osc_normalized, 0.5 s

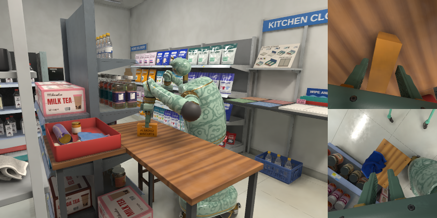R 360 -397 111, 7 -11 -99, -100 -2 -7, 21. L 385 389 70, 7 1 -100, -6 100 1, 54. Base. Camera 183 1439 374, 10 -97 -20, -99 -11 2

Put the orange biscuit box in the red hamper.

[0.000, 0.000, 0.000, 0.000, 0.000, 0.000, 0.62, 0.003, -0.003, -0.091, 0.000, 0.002, 0.007, 0.02, 0.000, 0.000, 0.000]
